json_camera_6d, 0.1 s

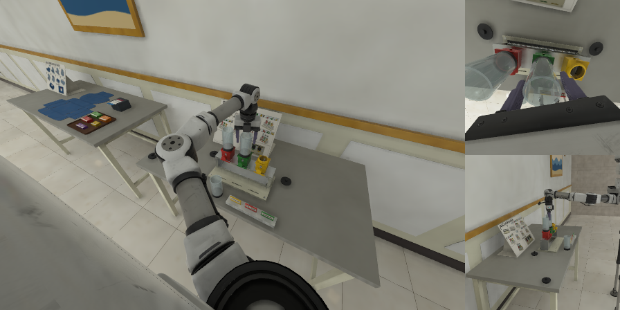R 65 -70 745, 0 72 69, 99 8 -8, 69. Base. Head 27 44. Camera 721, 0 -72 -69
{"arm": {"position": [0.065, -0.070, 0.745], "rotation": [0.116, -0.685, 0.719, 0.993, 0.080, -0.085], "gripper": 0.069}, "base": [0.000, 0.000, 0.000], "head": [0.479, 0.760]}

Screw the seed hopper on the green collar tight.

{"arm": {"position": [0.065, -0.070, 0.745], "rotation": [0.121, -0.685, 0.718, 0.993, 0.083, -0.088], "gripper": 0.072}, "base": [0.000, 0.000, 0.000], "head": [0.479, 0.760]}
